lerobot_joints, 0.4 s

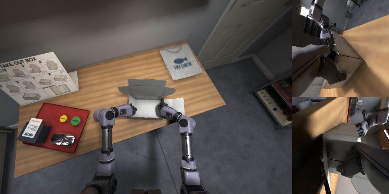R joints -13 -3 109 54 -55 -129, 457 -121 42, 83 9 -54, -6 100 7, 0, tips 13 40 123, 21 51 126, 5 52 125, -12 43 55, -28 41 51. L joints -7 -6 113 40 -82 -103, 420 107 47, 50 -14 -86, 9 99 -11, 26, tips 15 -26 124, 22 -68 125, 5 -67 126, -11 -40 65, -27 -38 60. Torso joints 601. Base. Head 0 69. Camera 217 0 809, 37 0 -93, 0 -100 0
{"right_j1.pos": -13.0, "right_j2.pos": -3.0, "right_j3.pos": 109.1, "right_j4.pos": 53.5, "right_j5.pos": -55.1, "right_j6.pos": -129.4, "right_grip.pos": 0, "right_thumb_x.pos": 12.8, "right_thumb_y.pos": 39.7, "right_thumb_z.pos": 123.1, "right_index_x.pos": 20.7, "right_index_y.pos": 51.1, "right_index_z.pos": 125.9, "right_middle_x.pos": 5.0, "right_middle_y.pos": 51.8, "right_middle_z.pos": 124.8, "right_ring_x.pos": -11.8, "right_ring_y.pos": 42.8, "right_ring_z.pos": 55.5, "right_little_x.pos": -27.8, "right_little_y.pos": 40.6, "right_little_z.pos": 50.8, "left_j1.pos": -7.0, "left_j2.pos": -6.5, "left_j3.pos": 112.6, "left_j4.pos": 40.2, "left_j5.pos": -82.4, "left_j6.pos": -103.4, "left_grip.pos": 27, "left_thumb_x.pos": 14.7, "left_thumb_y.pos": -26.4, "left_thumb_z.pos": 124.4, "left_index_x.pos": 22.3, "left_index_y.pos": -67.8, "left_index_z.pos": 125.2, "left_middle_x.pos": 5.0, "left_middle_y.pos": -66.9, "left_middle_z.pos": 125.5, "left_ring_x.pos": -11.4, "left_ring_y.pos": -40.3, "left_ring_z.pos": 64.6, "left_little_x.pos": -27.0, "left_little_y.pos": -37.5, "left_little_z.pos": 59.7, "t1.pos": 601.0, "forward.pos": 0.0, "left.pos": 0.0, "turn_left.pos": 0.0, "pan.pos": 0.0, "tilt.pos": 68.7}

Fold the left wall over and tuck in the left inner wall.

{"right_j1.pos": -13.5, "right_j2.pos": -2.6, "right_j3.pos": 107.9, "right_j4.pos": 56.1, "right_j5.pos": -53.3, "right_j6.pos": -133.5, "right_grip.pos": 0, "right_thumb_x.pos": 19.5, "right_thumb_y.pos": 69.9, "right_thumb_z.pos": 107.9, "right_index_x.pos": 18.8, "right_index_y.pos": 31.5, "right_index_z.pos": 116.9, "right_middle_x.pos": 5.0, "right_middle_y.pos": 37.8, "right_middle_z.pos": 115.9, "right_ring_x.pos": -11.6, "right_ring_y.pos": 42.1, "right_ring_z.pos": 56.0, "right_little_x.pos": -27.6, "right_little_y.pos": 40.3, "right_little_z.pos": 50.8, "left_j1.pos": -7.1, "left_j2.pos": -5.2, "left_j3.pos": 112.4, "left_j4.pos": 41.2, "left_j5.pos": -82.2, "left_j6.pos": -103.0, "left_grip.pos": 23, "left_thumb_x.pos": 14.8, "left_thumb_y.pos": -27.2, "left_thumb_z.pos": 124.3, "left_index_x.pos": 22.3, "left_index_y.pos": -67.9, "left_index_z.pos": 125.3, "left_middle_x.pos": 5.0, "left_middle_y.pos": -62.5, "left_middle_z.pos": 125.6, "left_ring_x.pos": -11.3, "left_ring_y.pos": -39.9, "left_ring_z.pos": 65.5, "left_little_x.pos": -27.1, "left_little_y.pos": -37.6, "left_little_z.pos": 59.7, "t1.pos": 599.8, "forward.pos": 0.0, "left.pos": 0.1, "turn_left.pos": 0.0, "pan.pos": 0.2, "tilt.pos": 68.7}
